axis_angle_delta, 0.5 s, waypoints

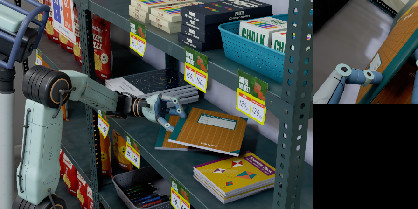R 456 -39 117, 61 -79 11, 5 -10 -99, 111, tips 0 21 120, 71 47 145, -72 46 145. Camera -288 -1301 763, 41 82 -39, 89 -46 -2

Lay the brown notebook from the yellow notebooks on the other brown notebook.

position: -1.9 8.2 -1.8; rotation: -0.01 -0.07 1.00 20.5; gripper: 10.8; thumb: 0.0 0.6 -0.7; index: -0.2 -0.8 0.2; middle: 0.1 -0.7 0.2
